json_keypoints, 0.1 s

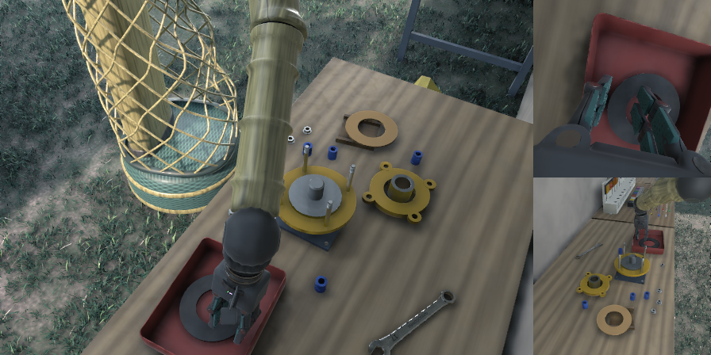R 509 -1002 43, -14 -20 -97, -93 35 7, 42. Camera 626 -1288 815, -12 63 -77, 98 18 0
{"arm": {"points": [525.8, -978.1, 159.4, 537.3, -1012.5, 41.0, 479.7, -990.7, 45.1]}}

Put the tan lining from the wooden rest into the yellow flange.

{"arm": {"points": [528.6, -973.9, 196.8, 540.1, -1008.4, 78.4, 482.5, -986.6, 82.5]}}
